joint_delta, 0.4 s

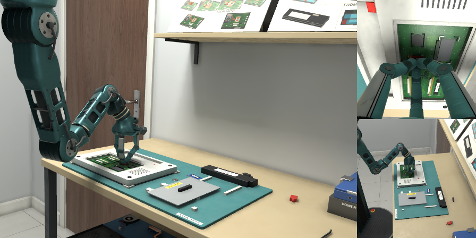R joints -41 11 116 -28 -96 -144, 396 211 45, 0 0 -100, -100 9 0, 0, tips 0 -8 153, 7 4 153, -7 4 153. Torso joints 691. Base. Camera 23 -966 416, 44 88 -17, 90 -43 5

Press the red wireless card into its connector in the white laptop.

R500493481502521512499t500510495i487493493m512493492
